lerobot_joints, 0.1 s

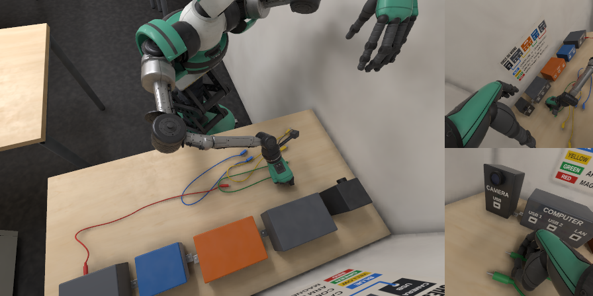R joints 101 43 -102 95 -141 55 -72, 676 -138 737, 21 32 -93, 88 -46 4, 0, tips 18 35 106, 19 56 108, 6 44 68, -9 40 60, -21 39 55. L joints 131 5 -46 45 81 -97 -6, 595 -11 1220, 4 -7 -100, -61 78 -8, 96, tips 15 12 123, 21 -106 124, 4 -106 125, -13 -107 122, -28 -104 102. Torso joints 127. Base. Camera 616 -536 1516, -25 37 -90, 75 66 6
{"right_j1.pos": 100.8, "right_j2.pos": 42.7, "right_j3.pos": -101.9, "right_j4.pos": 94.6, "right_j5.pos": -140.6, "right_j6.pos": 55.0, "right_j7.pos": -71.9, "right_grip.pos": 0, "right_thumb_x.pos": 17.9, "right_thumb_y.pos": 34.7, "right_thumb_z.pos": 105.8, "right_index_x.pos": 18.8, "right_index_y.pos": 56.1, "right_index_z.pos": 107.8, "right_middle_x.pos": 6.1, "right_middle_y.pos": 43.6, "right_middle_z.pos": 67.9, "right_ring_x.pos": -9.5, "right_ring_y.pos": 40.0, "right_ring_z.pos": 60.4, "right_little_x.pos": -20.8, "right_little_y.pos": 39.3, "right_little_z.pos": 54.8, "left_j1.pos": 130.5, "left_j2.pos": 5.0, "left_j3.pos": -46.4, "left_j4.pos": 45.4, "left_j5.pos": 81.0, "left_j6.pos": -97.3, "left_j7.pos": -5.5, "left_grip.pos": 100, "left_thumb_x.pos": 15.1, "left_thumb_y.pos": 12.0, "left_thumb_z.pos": 123.1, "left_index_x.pos": 21.1, "left_index_y.pos": -105.7, "left_index_z.pos": 124.2, "left_middle_x.pos": 4.0, "left_middle_y.pos": -106.2, "left_middle_z.pos": 125.3, "left_ring_x.pos": -12.5, "left_ring_y.pos": -106.9, "left_ring_z.pos": 121.5, "left_little_x.pos": -28.1, "left_little_y.pos": -104.4, "left_little_z.pos": 102.2, "t1.pos": 126.7, "forward.pos": 0.0, "left.pos": 0.0, "turn_left.pos": 0.0}

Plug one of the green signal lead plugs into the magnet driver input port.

{"right_j1.pos": 102.0, "right_j2.pos": 43.4, "right_j3.pos": -101.3, "right_j4.pos": 95.7, "right_j5.pos": -139.1, "right_j6.pos": 56.1, "right_j7.pos": -73.0, "right_grip.pos": 0, "right_thumb_x.pos": 18.0, "right_thumb_y.pos": 38.1, "right_thumb_z.pos": 104.3, "right_index_x.pos": 19.4, "right_index_y.pos": 52.1, "right_index_z.pos": 106.1, "right_middle_x.pos": 6.0, "right_middle_y.pos": 43.5, "right_middle_z.pos": 65.7, "right_ring_x.pos": -9.5, "right_ring_y.pos": 41.0, "right_ring_z.pos": 57.4, "right_little_x.pos": -20.8, "right_little_y.pos": 40.3, "right_little_z.pos": 52.8, "left_j1.pos": 130.5, "left_j2.pos": 5.0, "left_j3.pos": -46.4, "left_j4.pos": 45.5, "left_j5.pos": 81.0, "left_j6.pos": -97.3, "left_j7.pos": -5.5, "left_grip.pos": 100, "left_thumb_x.pos": 15.1, "left_thumb_y.pos": 12.0, "left_thumb_z.pos": 123.1, "left_index_x.pos": 21.1, "left_index_y.pos": -105.7, "left_index_z.pos": 124.2, "left_middle_x.pos": 4.0, "left_middle_y.pos": -106.2, "left_middle_z.pos": 125.3, "left_ring_x.pos": -12.5, "left_ring_y.pos": -106.9, "left_ring_z.pos": 121.5, "left_little_x.pos": -28.1, "left_little_y.pos": -104.4, "left_little_z.pos": 102.2, "t1.pos": 126.7, "forward.pos": 0.0, "left.pos": 0.0, "turn_left.pos": 0.0}
